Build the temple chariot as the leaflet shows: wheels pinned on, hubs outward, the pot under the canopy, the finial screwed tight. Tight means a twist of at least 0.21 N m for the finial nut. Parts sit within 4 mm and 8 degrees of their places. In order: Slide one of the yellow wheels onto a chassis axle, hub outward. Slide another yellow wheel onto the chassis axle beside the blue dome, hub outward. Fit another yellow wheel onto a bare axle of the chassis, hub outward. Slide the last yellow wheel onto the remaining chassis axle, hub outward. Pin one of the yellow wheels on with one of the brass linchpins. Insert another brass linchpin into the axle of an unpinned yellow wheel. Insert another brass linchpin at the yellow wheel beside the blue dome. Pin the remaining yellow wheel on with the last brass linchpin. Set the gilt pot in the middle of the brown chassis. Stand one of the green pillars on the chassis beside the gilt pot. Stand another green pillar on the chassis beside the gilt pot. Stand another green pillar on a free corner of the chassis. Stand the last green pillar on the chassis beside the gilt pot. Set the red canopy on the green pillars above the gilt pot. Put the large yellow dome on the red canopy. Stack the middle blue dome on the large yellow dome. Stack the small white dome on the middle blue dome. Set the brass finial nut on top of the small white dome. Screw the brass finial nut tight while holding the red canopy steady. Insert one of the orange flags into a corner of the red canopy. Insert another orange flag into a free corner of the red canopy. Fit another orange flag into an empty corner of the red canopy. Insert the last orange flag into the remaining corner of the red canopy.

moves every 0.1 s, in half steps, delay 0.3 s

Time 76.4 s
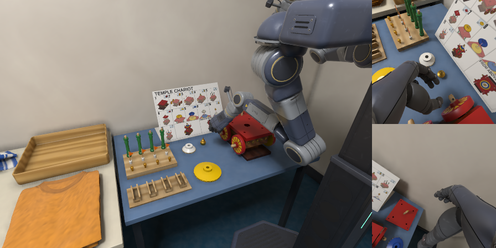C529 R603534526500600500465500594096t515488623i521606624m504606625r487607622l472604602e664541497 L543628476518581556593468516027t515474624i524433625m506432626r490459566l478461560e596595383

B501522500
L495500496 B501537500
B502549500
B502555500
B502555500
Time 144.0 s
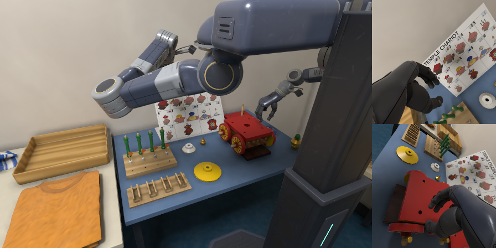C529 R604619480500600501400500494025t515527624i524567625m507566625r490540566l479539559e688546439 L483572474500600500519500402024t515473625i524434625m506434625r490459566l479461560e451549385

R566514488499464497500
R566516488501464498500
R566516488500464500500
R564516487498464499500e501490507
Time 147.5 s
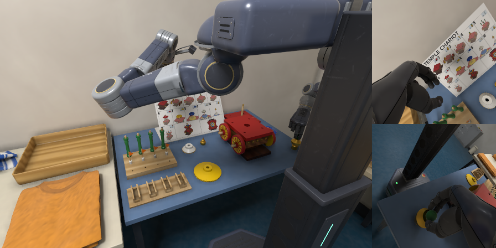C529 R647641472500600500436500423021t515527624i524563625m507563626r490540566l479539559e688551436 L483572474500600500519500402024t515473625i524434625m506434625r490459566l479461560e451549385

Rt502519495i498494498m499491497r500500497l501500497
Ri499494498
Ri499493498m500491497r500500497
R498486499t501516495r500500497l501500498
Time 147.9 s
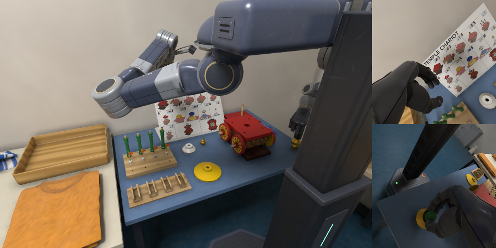C529 R647641472500600500436500423020t515526624i524560625m507562625r490540566l479539559e688551436 L483572474500600500519500402024t515473625i524434625m506434625r490459566l479461560e451549385

R498464499l500500498
R484444501500504500500r500500497l500500498e509470500
R460432505500510500500l500500498e506464510
R440426509500514500500t501517495i498492497m499490495r500501497l500501498
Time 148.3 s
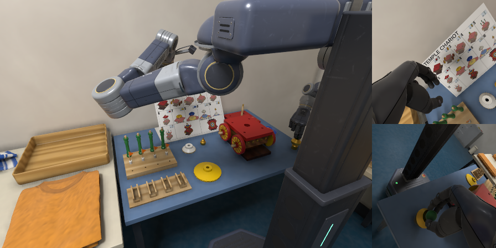C529 R647641472500600500436500423018t515529624i524560625m506561626r490540562l479539556e688551436 L483572474500600500519500402024t515473625i524434625m506434625r490459566l479461560e451549385

R432422511500514500500t501519494i498491497m499489495l500501498
R428424511500516500500t501521493i498490496m499488494l500501498
R425426512500518500500t501523492i498489496r500501499e494474526
R422430513500518500500m500488495l500501499e490472533
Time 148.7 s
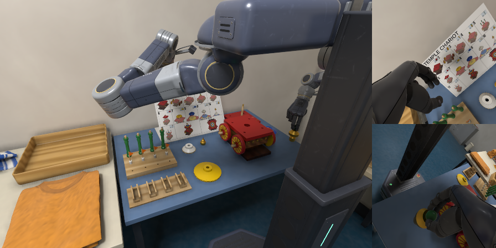C529 R642628473500600500432500426017t515529624i524561625m507562626r490540559l479540554e690544436 L483572474500600500519500402024t515473625i524434625m506434625r490459566l479461560e451549385

R416438512499520502500r499501499e487478536
R409448513499522502500
R405458516500522500500
R401472516502522501500i498490497r500502499e467496555
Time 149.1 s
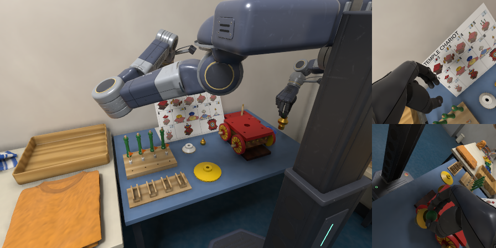C529 R623610477501600500423501437017t515529624i524560625m506561625r490541557l478541551e689538441 L483572474500600500519500402024t515473625i524434625m506434625r490459566l479461560e451549385

R398486517502524501500e460496559
R404498515501522503500e457500557
R415510514501520503500
R439524510502516501500
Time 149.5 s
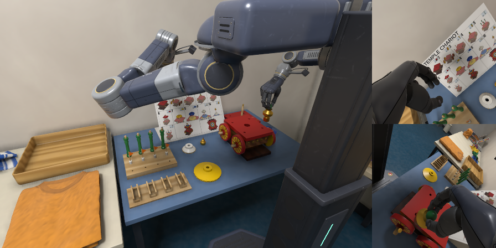C529 R602601481501600500413501450017t515529624i524560625m507561626r490542556l478541551e683536452 L483572474500600500519500402024t515473625i524434625m506434625r490459566l479461560e451549385

R471536504
R494532499
R501514498
R503502499500500500500
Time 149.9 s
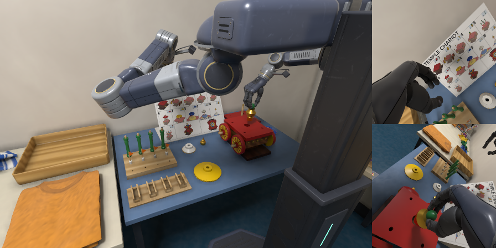C529 R585602484500600500407500462017t515529624i524560625m507561626r490543556l478542551e674537463 L483572474500600500519500402024t515473625i524434625m506434625r490459566l479461560e451549384

hold
hold
R499502497
R500506496
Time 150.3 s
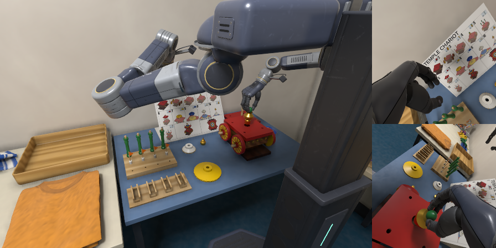C529 R583607484500600500407500464017t515529624i524560625m507561626r490543556l478542551e673540463 L483572474500600500519500402024t515473625i524434625m506434625r490459566l479461560e451549384

R500508496
R499506497
R501506498
R501506498
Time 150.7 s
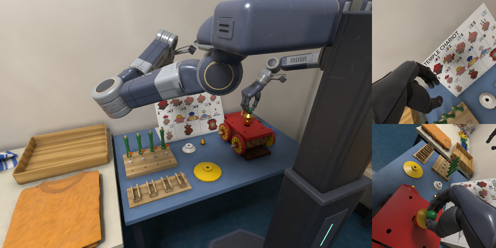C529 R582608484500600500407500464017t515529624i524560625m507561626r490543556l478542551e673540463 L483572474500600500519500402024t515473625i524434625m506434625r490459566l479461560e451549384

R501504498
R499504497
hold
R501502498
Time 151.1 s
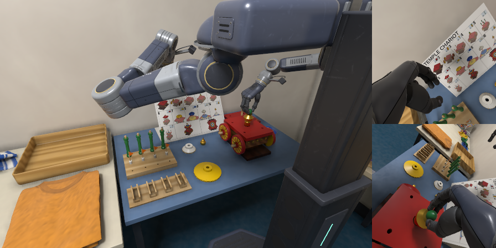C529 R582610484500600500407500464017t515529624i524560625m507561626r490543556l478542551e673541463 L483572474500600500519500402024t515473625i524434625m506434625r490459566l479461560e451549384

R501504498e498494504
R501506498e496498505
R501508498
R502510496
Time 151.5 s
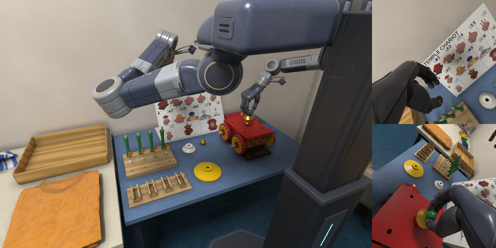C529 R582611484500600500407500464017t515529624i524560625m507561626r490543556l478542551e672542463 L483572474500600500519500402024t515473625i524434625m506434625r490459566l479461560e451549384

R502510496
R501510498
R501506498
R501502498
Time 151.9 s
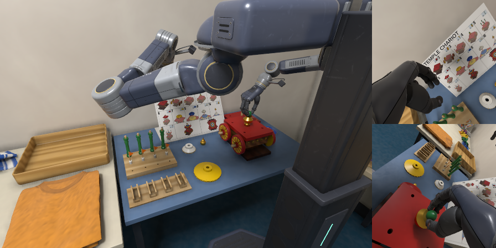C529 R582613484500600500407500464017t515529624i524560625m507561626r490543556l478542551e672542464 L483572474500600500519500402024t515473625i524434625m506434625r490459566l479461560e451549384

hold
hold
Rt501512497i499494498m499493497 L494524495500502500500t500506500i500494500m500494500
Rt500501500i500499500m500499500 L486552493500504500500
Rt500499500i500501500m500501500 L478576491500504500500
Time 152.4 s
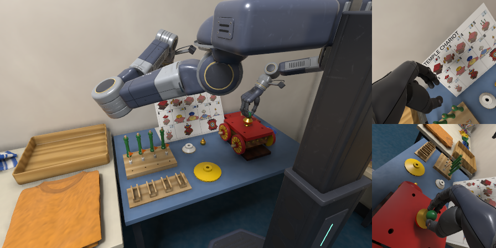C529 R582615484500600500407500464017t515529624i524560625m507562626r490543556l478542551e672543463 L483572474500600500519500402024t515473625i524434625m506434625r490459566l479461560e451549384

Rt500498500i500503500m501503500 L474592490500504500500e517550457
Rt500497500i500504500m500504500 L472600489500506500500e520548454
Rt500494500i500509500m500509500r500499502l500499501 L472600489502506501500e523546458
Rt500492500i500511500m500510499r500498504l500500503 L472596489501506503500
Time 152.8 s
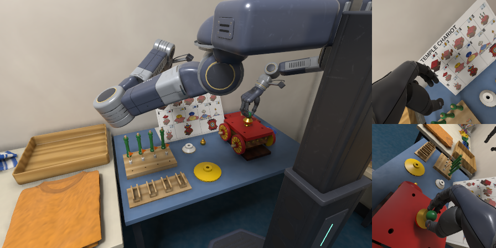C529 R582614484500600500407500464019t515527624i524561626m506562626r490543556l478542551e672543463 L480583473500600500516500401035t515478625i524428625m507428625r490459566l479461560e453556380

Rt500495500m500507499r500497505l500499503 L474590490499506502500
Rt500498500r500499506l501498506 L479572492500504500500
Ri500501500 L486548493
Rm500499500r500500504l500500503 L494522495
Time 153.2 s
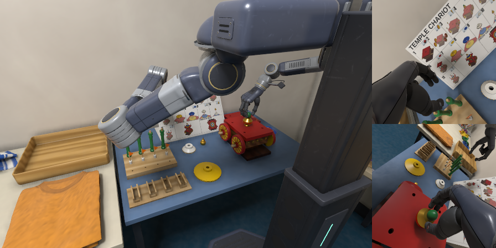C529 R582615484500600500407500464034t515522624i524569626m507571626r490542558l478541552e672543463 L474605471500600500512500401036t515479625i524428625m507428625r490459566l479461560e458566370

Rl500500502 L499506497
Rr500500502
Rr500500501
Rr500500501
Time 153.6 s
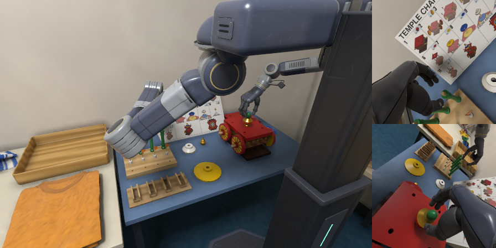C529 R582615484500600500407500464039t515520624i524574626m507574625r490541564l478539558e672543463 L470617470500600500510500400036t515479625i524428625m507428625r490459566l479461560e461571367

R501496498
R501482498
R503462499
R510444503e510466498
R523436507e515462492
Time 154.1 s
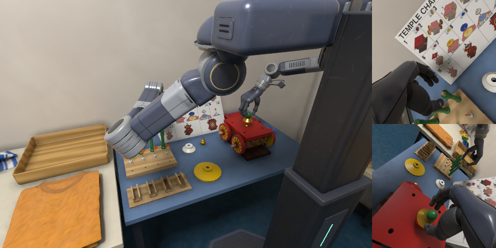C529 R582614484500600500407500464039t515520624i524574626m507573625r490540566l478539559e672543463 L470617470500600500510500401036t515479625i524428625m507428625r490459566l479461560e461571367

R553452519e528474476
R580472532e533490465
R594482539e532496462
R596484540e528494465
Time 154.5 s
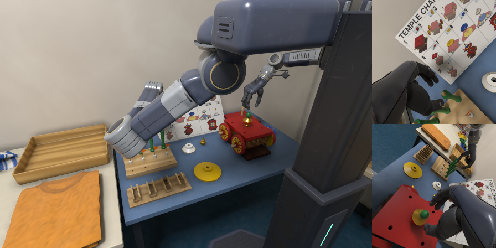C529 R586602486500600500407500464039t515520624i524574626m507573625r490541566l478539559e675537462 L470617470500600500510500401036t515479625i524428625m507428625r490459566l479461560e461571367

R594484539e519494474
R592482539e515494478
R592482539e509494487
R592484539500502500500e507492490
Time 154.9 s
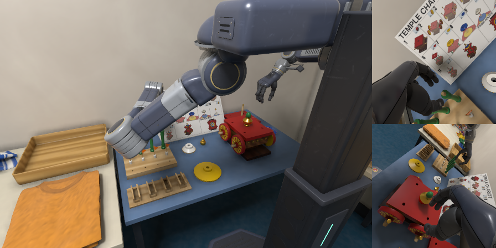C529 R607598494500600500407500464039t515520624i524574626m507573625r490541566l478539559e682535454 L470617470500600500510500401036t515479625i524428625m507428625r490459566l479461560e461571367

R591486538e503488499
R583486536
R565486527 L501498498
R543490517
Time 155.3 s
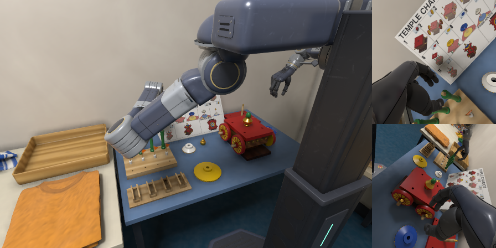C529 R627595503499600500406499465039t515520624i524574626m507573625r490541566l478539559e685534449 L470617470500600500510500401036t515479625i524428625m507428625r490459566l479461560e461571367

R521496508
R506498501
hold
hold
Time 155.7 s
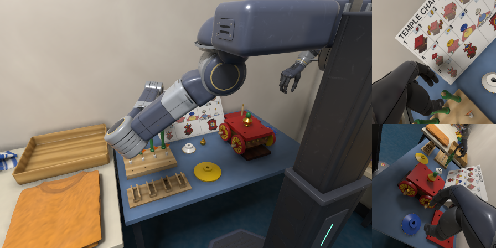C529 R640592509499600500406499465039t515520624i524574626m507573625r490541566l478539559e685533450 L471616470500600500510500401036t515479625i524428625m507428625r490459566l479461560e461571367

hold
hold
L499500497
hold
hold
L499498497
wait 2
L498518499e503500499
L498536499
L499542497
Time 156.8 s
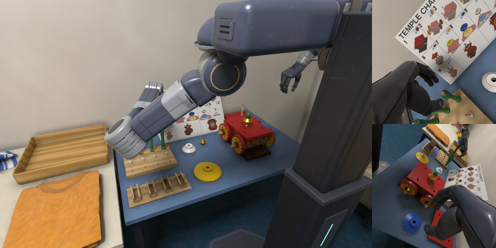C529 R640592509500600500406500465039t515520624i524574626m507573625r490541566l478539559e685533450 L470617470500600500510500401036t515479625i524428625m507428625r490459566l479461560e461571367

L499540497
L499532497
L501524498502502501500
L501514498
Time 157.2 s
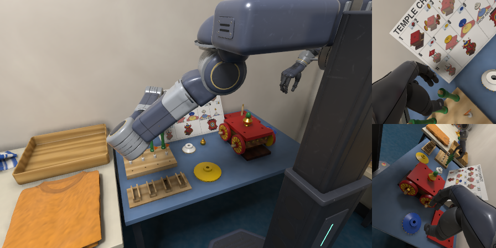C529 R640592509500600500406500465039t515520624i524574626m507573625r490541566l478539559e685533450 L470623470500600500510500401036t515479625i524428625m507428625r490459566l479461560e463573367

hold
hold
hold
Lt500493500i500504500m500505500
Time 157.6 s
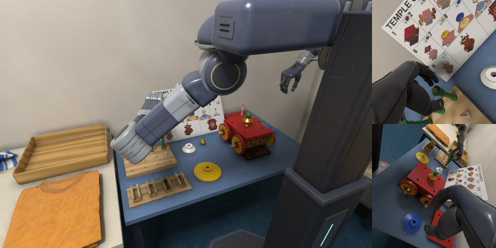C529 R640592509500600500406500465039t515520624i524574626m507573625r490541566l478539559e685533450 L470628470499600500509500400036t515479625i524428625m507428625r490459566l479461560e464576366

hold
Lt500493500i500504500m500505500
Lt500495500i500504500m500505500
Lt500495500i500504500m500505500
Lt500496500i500504500m500505500
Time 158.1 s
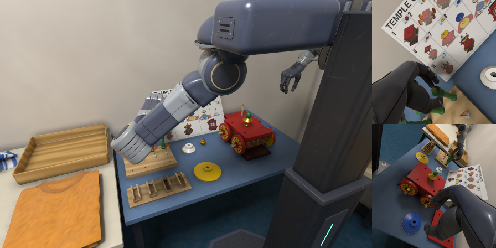C529 R640592509500600500406500465039t515520624i524574626m507573625r490541566l478539559e685533450 L470629470499600500509500400026t515473625i524431625m506432625r490459566l479461560e464576366

Lt500500499i500505500m500501500
Lt500500499i500505500m500500499
Lt500496499i499500500m500502499
Lt501485497i499503499m499506498r500500499l500500499
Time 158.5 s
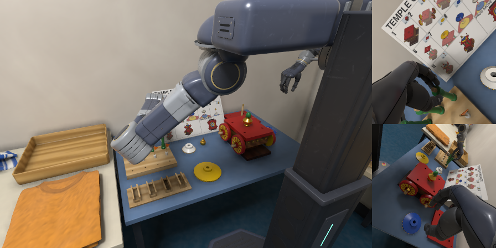C529 R640592509500600500406500465039t515520624i524574626m507573625r490541566l478539559e685533450 L470629470499600500509500400019t515470625i524436625m507436626r490459566l479461560e464576366

Lt502478494i499506498m499510497r500500497l500500497
Li499509497
Lm500511496r500500497l501500497
Lr500500497l501499498
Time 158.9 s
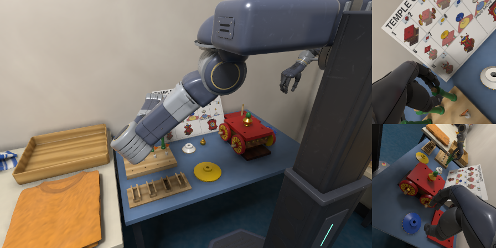C529 R640592509500600500406500465039t515520624i524574626m507573625r490541566l478539559e685533450 L470629470499600500509500400017t515468625i524437626m506436625r490459565l479461559e464576366

L499486497t501481493i498509497l501499498
L501464498t502480493m500511495r500500497l500500498
L511446501l500500498e484480510
L527438504t502479493i499510497m499512495r500499497l500500498e482478518
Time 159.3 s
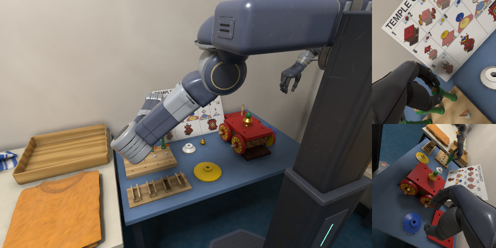C529 R640592509500600500406500465039t515520624i524574626m507573625r490541566l478539559e685533450 L470628470499600500509500400016t515468625i524437625m506436626r490459561l479460555e464576366

L550444511t501479492l500499498e488486530
L575458519t501478492r500499498e496498545
L591468522m500512495r499499498l500499499e503506557
L595470524t502477491i498511496m500513494l500499499e506506565
